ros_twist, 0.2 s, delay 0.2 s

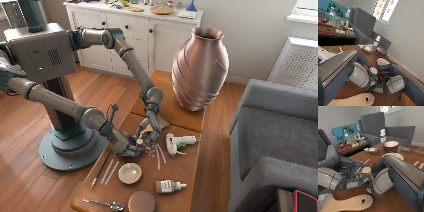R 761 133 20, 23 71 -66, 95 -31 0, 24, tips 15 27 121, 24 67 123, 6 66 122, -9 31 77, -18 32 69. L 761 142 49, 13 -86 -49, -99 -15 0, 8, tips 15 -30 121, 15 -69 122, 6 -36 87, -9 -31 78, -18 -32 70. Camera 1169 -124 661, -57 49 -65, 62 78 5

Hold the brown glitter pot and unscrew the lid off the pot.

right_twist: {linear: {x: -0.002, y: 0.001, z: -0.001}, angular: {x: -0.01, y: 0.00, z: -0.75}}
right_gripper: {position: 0.007}
right_thumb: {thumb_x: 0.000, thumb_y: 0.000, thumb_z: 0.000}
right_index: {index_x: -0.001, index_y: -0.005, index_z: -0.002}
right_middle: {middle_x: -0.003, middle_y: -0.006, middle_z: -0.005}
right_ring: {ring_x: 0.001, ring_y: -0.003, ring_z: -0.013}
right_little: {little_x: 0.002, little_y: 0.001, little_z: -0.015}
left_twist: {linear: {x: 0.004, y: -0.002, z: 0.006}, angular: {x: -0.01, y: -0.01, z: 0.65}}
left_gripper: {position: 0.000}
left_thumb: {thumb_x: 0.004, thumb_y: -0.019, thumb_z: -0.024}
left_index: {index_x: 0.005, index_y: 0.034, index_z: -0.030}
left_middle: {middle_x: 0.000, middle_y: 0.007, middle_z: -0.015}
left_ring: {ring_x: 0.001, ring_y: 0.003, ring_z: -0.014}
left_little: {little_x: 0.003, little_y: -0.003, little_z: -0.013}
